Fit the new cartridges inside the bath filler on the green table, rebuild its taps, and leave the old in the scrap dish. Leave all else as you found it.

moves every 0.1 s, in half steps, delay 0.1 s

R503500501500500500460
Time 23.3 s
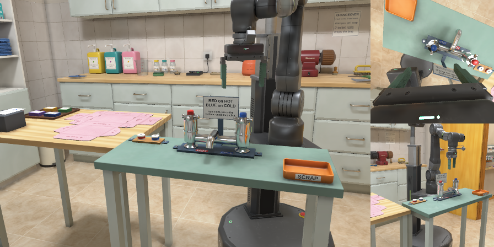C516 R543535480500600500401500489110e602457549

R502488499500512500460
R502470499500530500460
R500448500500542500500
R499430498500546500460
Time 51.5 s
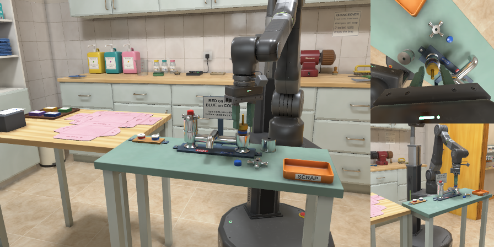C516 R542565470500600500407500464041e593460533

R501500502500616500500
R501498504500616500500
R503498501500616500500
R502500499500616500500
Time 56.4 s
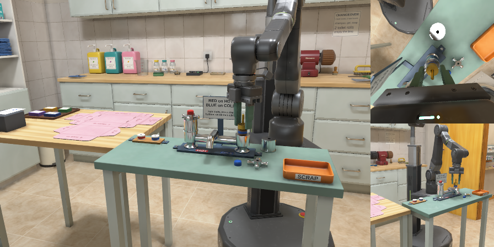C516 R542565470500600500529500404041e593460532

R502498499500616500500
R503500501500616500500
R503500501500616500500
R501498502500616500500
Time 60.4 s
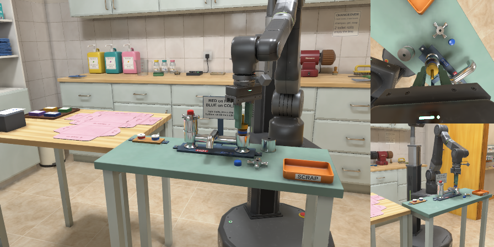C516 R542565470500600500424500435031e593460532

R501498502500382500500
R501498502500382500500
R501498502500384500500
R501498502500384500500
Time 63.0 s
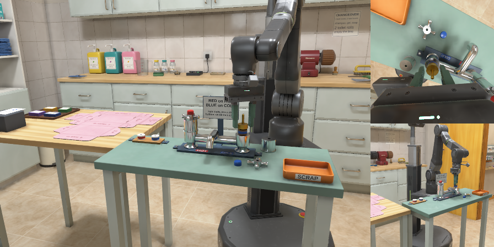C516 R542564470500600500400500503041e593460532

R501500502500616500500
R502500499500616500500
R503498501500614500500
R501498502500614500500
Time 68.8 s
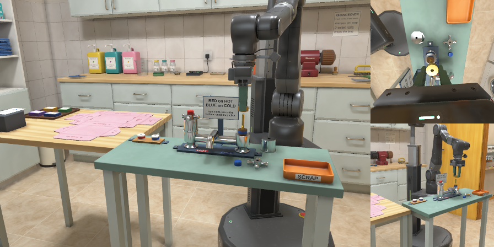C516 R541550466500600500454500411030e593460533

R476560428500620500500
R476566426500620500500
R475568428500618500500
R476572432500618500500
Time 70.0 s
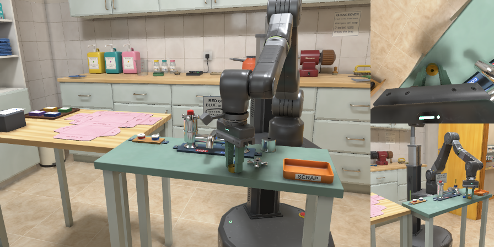C516 R530586437500600500454500589030e578478499

hold
hold
hold
hold
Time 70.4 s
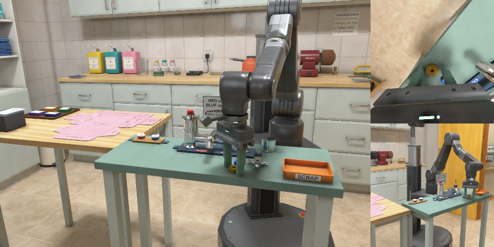C516 R530586437500600500454500589046e578478499

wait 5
R503480503
R504460505500500500497
R506440517
R511430532
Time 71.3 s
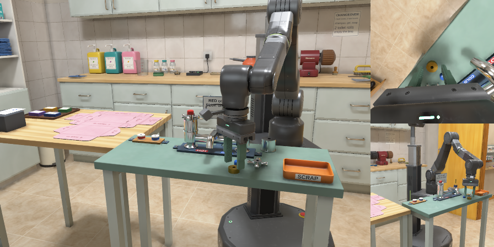C516 R530581438500600500454500589046e579476501

R517422549
R523420560
R525420565
R525424570500500500500
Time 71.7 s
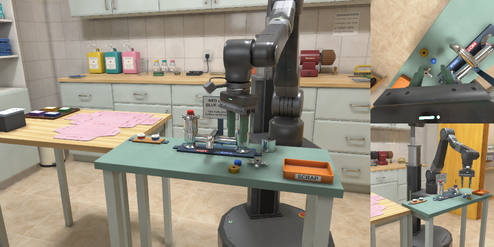C516 R535562450500600500454500589043e586466517

R526432574
R527444575
R527476569
R523508558
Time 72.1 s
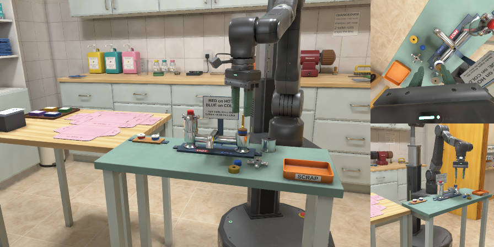C516 R540551465500600500454500589043e594460533

R513544538
R507564521
R503566509
R503554503
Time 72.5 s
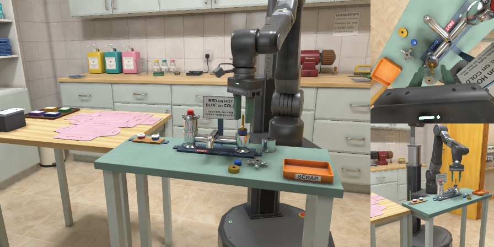C516 R542563470500600500454500589043e593460533

R502538499
R502524499500500500472
R501512502
hold
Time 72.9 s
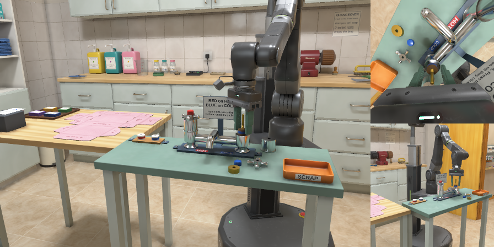C516 R542569470500600500454500589043e592461530

hold
hold
hold
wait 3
R503480501
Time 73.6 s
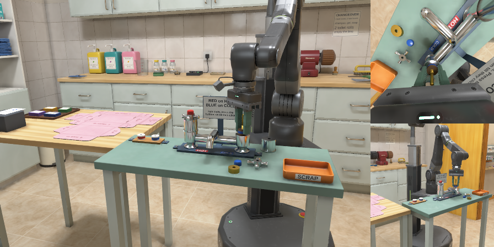C516 R542569470500600500454500589027e592461530

R503456501
R501428502
R500410500
R505410496
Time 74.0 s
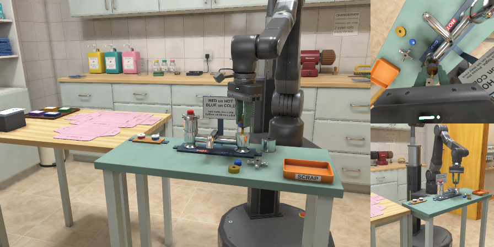C516 R542558470500600500454500589027e595459536

R511426490500502500500
R527464469500514500500
R545500446500528500500
R556534431500534500500
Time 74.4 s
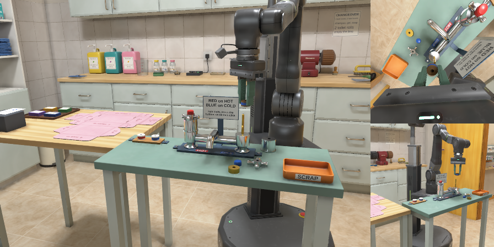C516 R546546466500600500460500592027e597459536

R561550425498536501500
R561560425498536501500
R559564428499536498500
R555564434499536498500
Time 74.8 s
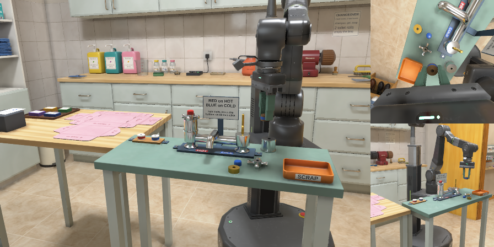C516 R558557450499600501486499599027e597462523

R551560440498536501500
R543554449498536501500
R536546458497536499500
R528538467499536498500
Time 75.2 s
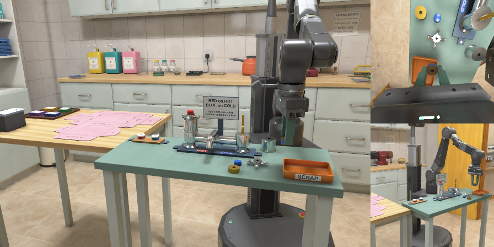C516 R568570437500600500513500599027e598467511

R523528475500532500500
R516518484498520501500
R510512492498508501500
R504504499
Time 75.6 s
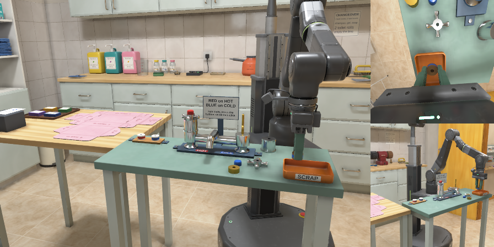C516 R572576432500600500531500595027e599469507

hold
hold
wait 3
R499500503
hold
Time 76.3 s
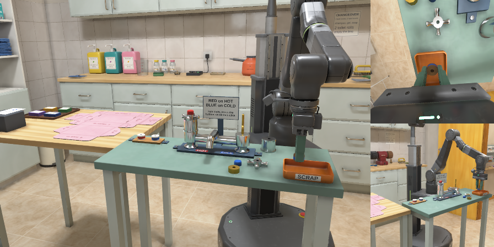C516 R573576432500600500531500595027e599469506

hold
hold
R502518499
R502538499
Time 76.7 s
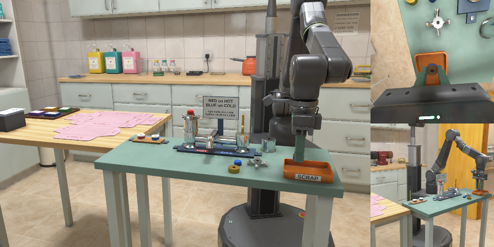C516 R572578432500600500531500595027e599470506

R500542500
R500530500500500500510
R501514502500500500508
hold
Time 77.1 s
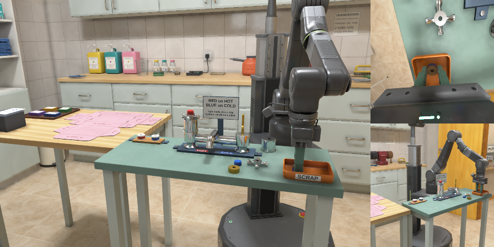C516 R572585431500600500531500595027e598472502

hold
hold
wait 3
R501480502
R499458503
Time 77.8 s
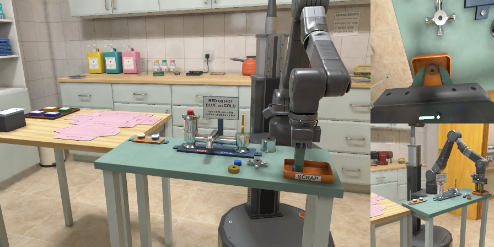C516 R572584431500600500531500595035e599471503

R489434510
R475420519500500500508
R455418535
R438426545
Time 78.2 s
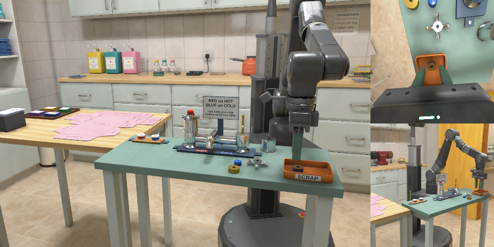C516 R569570434500600500531500595035e598467512

R428438553
R422448555
R419458559
R416464562
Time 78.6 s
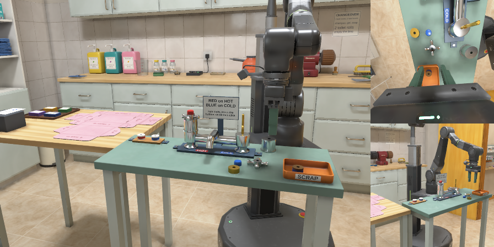C516 R553558445500600500531500595043e593463521

R415468564
R414472562
R414478562
R414482562
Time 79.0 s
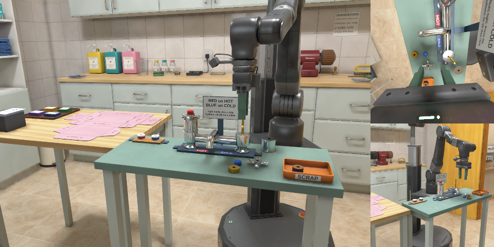C516 R537552457500600500531500595043e590462526

R413486565
R412490563
R412494563
R413500565
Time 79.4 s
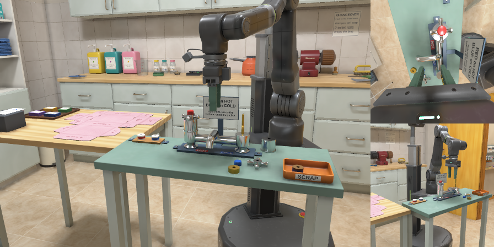C516 R515549472500600500531500595043e582463529

R413504565
R412510563
R414516562
R416522562
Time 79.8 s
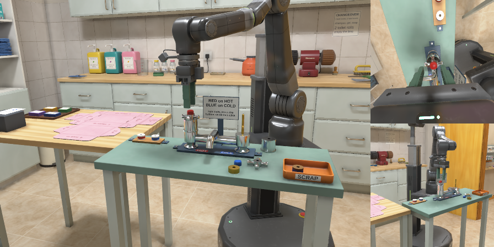C516 R496551485500600500531500595043e572466529

R418532561
R421542558
R431552550
R444558541
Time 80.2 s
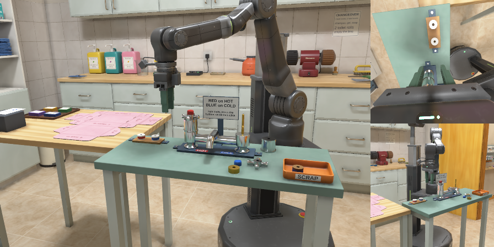C516 R480557496500600500531500595043e562470529

R459560529
R473556520
R485550512
R494540506
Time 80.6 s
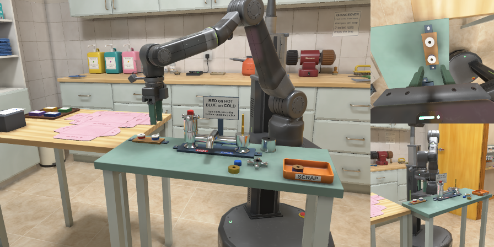C516 R470571504500600500531500595043e551476528

R499528503
R503516501
R502506499
R502500499
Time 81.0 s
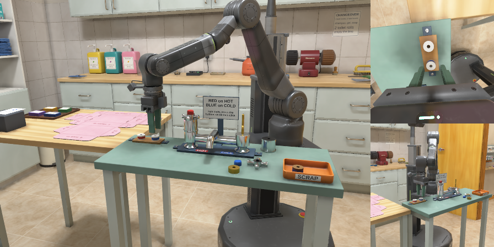C516 R469577504500600500531500595043e550477527

hold
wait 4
R504500499
hold
R502498499
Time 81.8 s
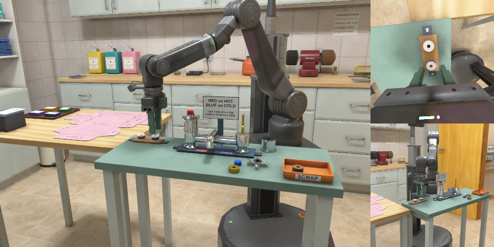C516 R470577504500600500531500595043e550477527

hold
R502502499
R501516497
R501530496
R501532496
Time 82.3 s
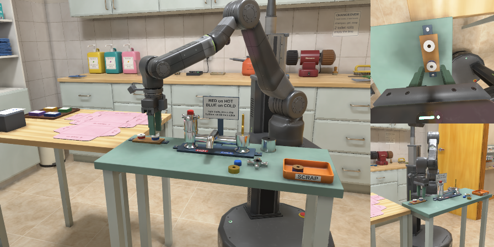C516 R469580503500600500531500595043e548478526

R504524499500500500473
R503514501
hold
hold
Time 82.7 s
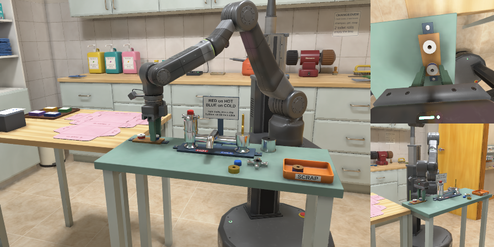C516 R469584503500600500531500595027e547479525

R502498499
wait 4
R503480501
R504460501
R515434495
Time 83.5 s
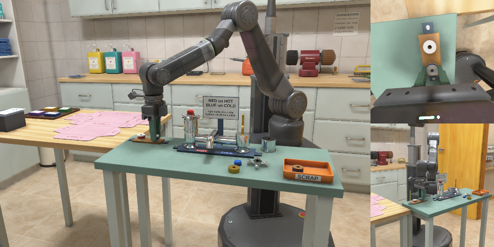C516 R470581503500600500531500595027e549478526

R528418488
R546412480
R561418474
R575426467
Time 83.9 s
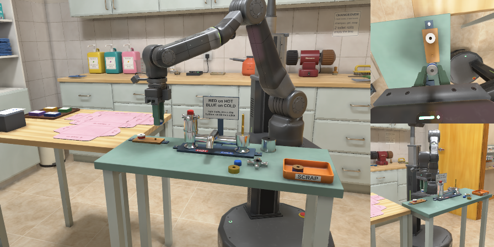C516 R477565500500600500531500595027e560471529

R581434465
R587444463
R590450462
R592456459
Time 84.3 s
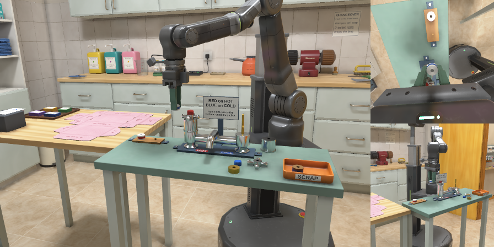C516 R492553493500600500531500595027e571466531

R593462458
R597472457
R599476456
R597484457
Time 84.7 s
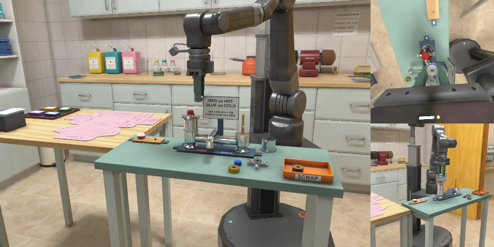C516 R511545484500600500531500595027e585461535

R596492460
R588504462
R577512466
R563524473
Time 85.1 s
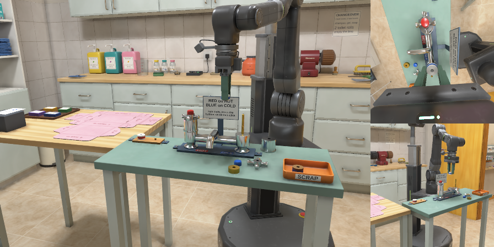C516 R533544474500600501531500595027e595459539

R548532481
R529538487
R515536495
R508528497
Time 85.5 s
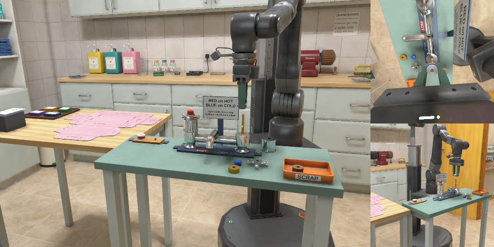C516 R542551470500600500531500595027e596459537

R502520499
R501510502
hold
hold
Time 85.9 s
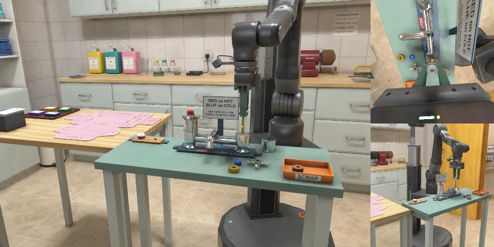C516 R542555470500600500531500595027e595459536

R503520501
R503542501
R500556500
R501556502
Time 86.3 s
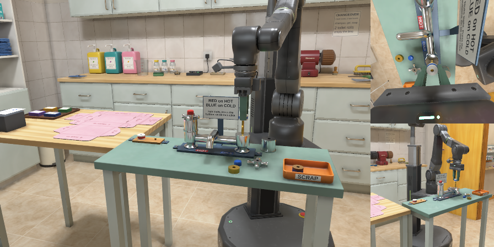C516 R542561470500600500531500595027e594460533

R501546502
R503530501500500500516
R503514501
hold
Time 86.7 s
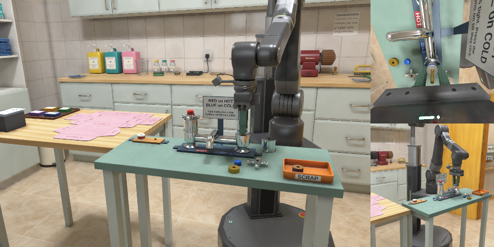C516 R542569470500600501531499595027e592461530

hold
hold
hold
hold
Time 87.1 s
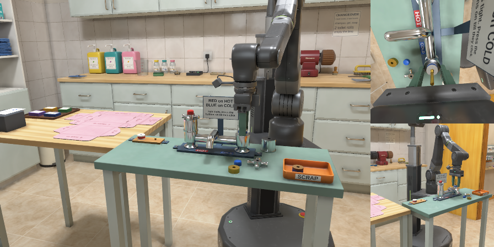C516 R542570470500600500531500595043e592461530

hold
R501480502
R500458500498498501503
R499434498498482501500
R497418492500466500500
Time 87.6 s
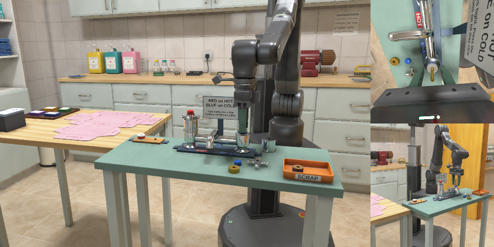C516 R542564470500600500529500596045e594460534

R492422477500460500500
R487444458500458500500
R480484437500458500500
R473520425500458500500
